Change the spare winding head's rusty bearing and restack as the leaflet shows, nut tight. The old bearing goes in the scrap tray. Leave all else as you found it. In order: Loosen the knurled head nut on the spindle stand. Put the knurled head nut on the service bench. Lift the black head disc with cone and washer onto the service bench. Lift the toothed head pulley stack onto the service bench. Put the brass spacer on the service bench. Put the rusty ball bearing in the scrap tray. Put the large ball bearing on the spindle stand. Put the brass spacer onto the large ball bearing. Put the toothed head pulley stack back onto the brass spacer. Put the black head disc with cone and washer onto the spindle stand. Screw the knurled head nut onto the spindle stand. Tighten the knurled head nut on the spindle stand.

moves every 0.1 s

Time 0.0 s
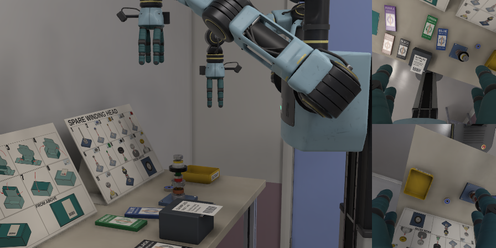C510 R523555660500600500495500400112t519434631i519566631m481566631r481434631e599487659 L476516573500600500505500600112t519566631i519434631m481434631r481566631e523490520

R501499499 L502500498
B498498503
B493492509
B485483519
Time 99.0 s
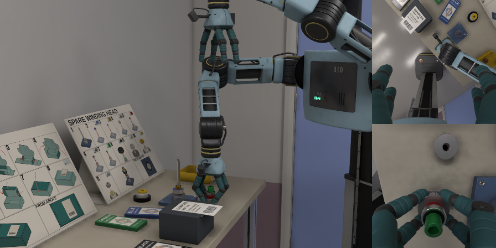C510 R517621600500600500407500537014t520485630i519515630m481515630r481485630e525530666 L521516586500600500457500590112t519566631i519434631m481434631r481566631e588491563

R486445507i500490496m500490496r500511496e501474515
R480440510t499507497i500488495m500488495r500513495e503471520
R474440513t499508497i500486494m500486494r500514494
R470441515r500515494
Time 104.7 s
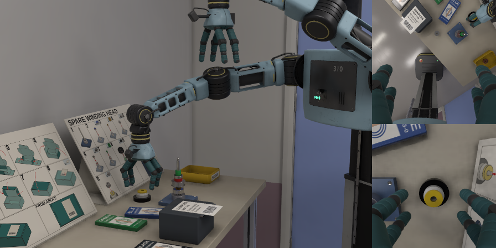C510 R462616620500600500407501537071t519457631i519544631m481543631r481457631e526539658 L521515586500600500457500590112t519566631i519434631m481434631r481566631e588490562

R502499500
hold
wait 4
R504499501
hold
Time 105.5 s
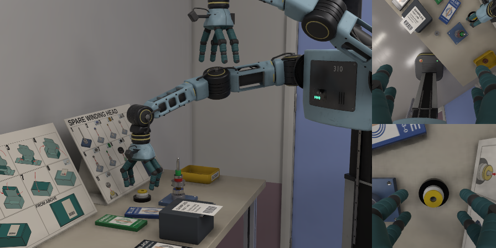C510 R462616620500600500407500537071t519457631i519544631m481543631r481457631e526539658 L521516586500600500457500590112t519566631i519434631m481434631r481566631e588490562

hold
hold
hold
R502507500t500505500i500494500m500496500r500506500
R502515499
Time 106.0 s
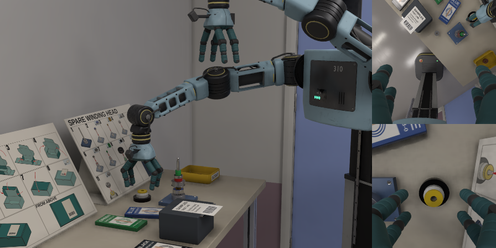C510 R463616620500600500407500537070t519457631i519543631m481543631r481457631e526539658 L521516586500600500457500590112t519566631i519434631m481434631r481566631e588490562

R502522499t500505500m500496500
R503523499t500505500i500495500m500495500r500505500
R503519500t500505500i500495500r500505500
R503513500t500505500i500495500m500495500r500505500
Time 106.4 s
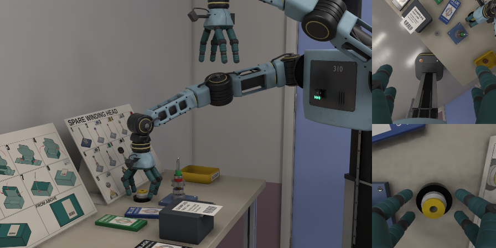C510 R462624620500600500407500537057t519464631i519537631m481538631r481464631e528544653 L521516586500600500457500590112t519566631i519434631m481434631r481566631e588490562

R503507500t500505500i500495500m500495500r500505500
Rt500505500i500495500m500495500r500505500
Rt500505500i500495500m500495500r500505500
Rt500505500i500495500m500495500r500505500
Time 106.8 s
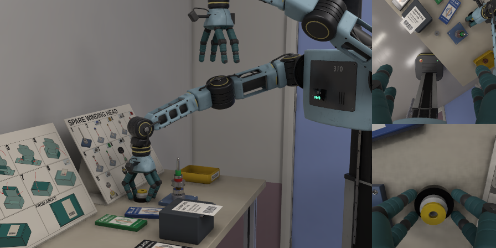C510 R462626620500600500407500537045t519470631i519531631m481533631r481469631e529546651 L521515586500600500457500590112t519566631i519434631m481434631r481566631e588490562

Rt500505500i500495500m500495500r500505500
Rt500505500i500495500m500495500r500505500
Rt500499500i500501500m500494500r500499500
Rt500503499i500496499m500495499r500504499
Rt500508498i500488497m500488497r500512497
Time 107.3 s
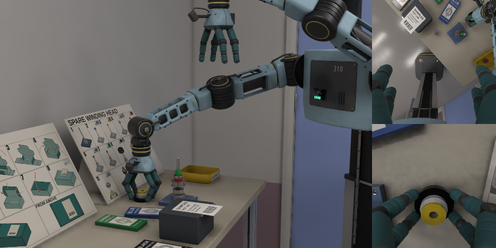C510 R462626620500600500407500537041t519472631i519529631m481528632r481471631e529546651 L521516586500600500457500590112t519566631i519434631m481434631r481566631e588490562

Rt500514497i500480495m500482495r500520495
R503493500t500514496i500480494m500480494r500521494
R503484500t500510498i500487497m500487497r500514497
R506468499i500485496m500485496r500514496
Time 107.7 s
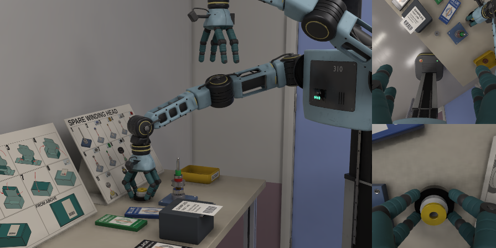C510 R462625620500600500407500537038t519474631i519528631m481528631r481473631e528545652 L521516586500600500457500590112t519566631i519434631m481434631r481566631e588490562

R513452499t500511497i500483496m500483495r500516496
R521440497t500512497i500481495m500481495r500519495e490453541
R529435495t500513496i500480494m500480494r500520494
R535435493
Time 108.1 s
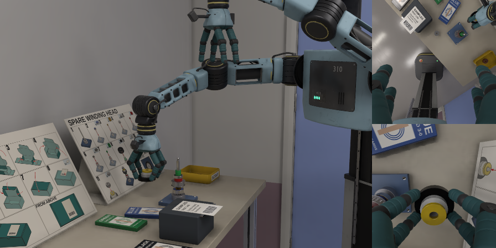C510 R468606618499600500407499537037t519474631i519528631m481528631r481473631e525531666 L521515586500600500457500590112t519566631i519434631m481434631r481566631e588490562

R540438491
R545444490
R551452488
R551466489
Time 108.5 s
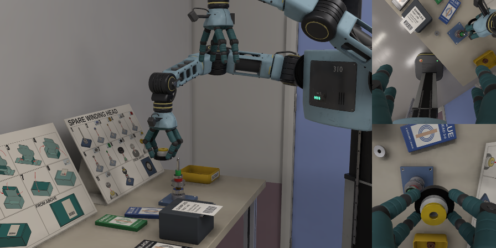C510 R482589615499600500407499537037t519474631i519528631m481528631r481473631e526519676 L521516586500600500457500590112t519566631i519434631m481434631r481566631e588490562

R545482490
R533494493
R519499495
hold
